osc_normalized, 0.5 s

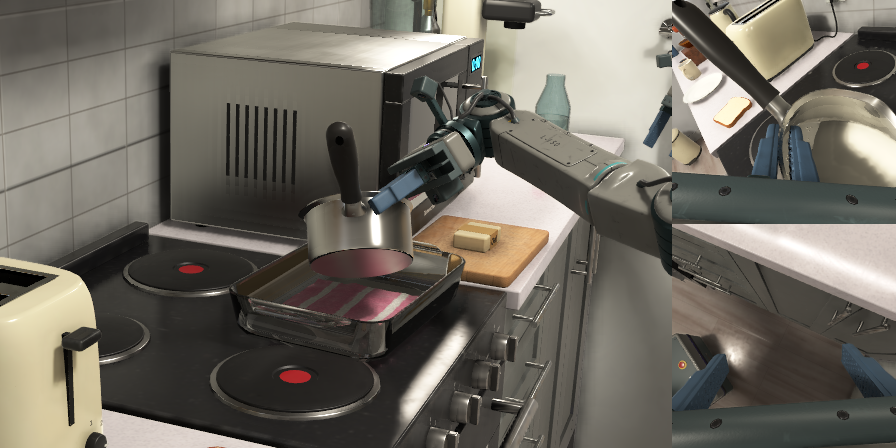R 720 -251 994, 20 38 -90, 86 -52 -3, 110. L 454 742 1090, -1 93 -38, 88 -17 -44, 9. Camera -503 1619 1451, 73 -62 -29, -64 -77 4

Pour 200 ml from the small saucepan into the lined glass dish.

[0.000, 0.000, 0.000, 0.000, 0.000, 0.000, -1.00, 0.025, -0.017, 0.011, 0.066, 0.093, 0.002, 1.00]
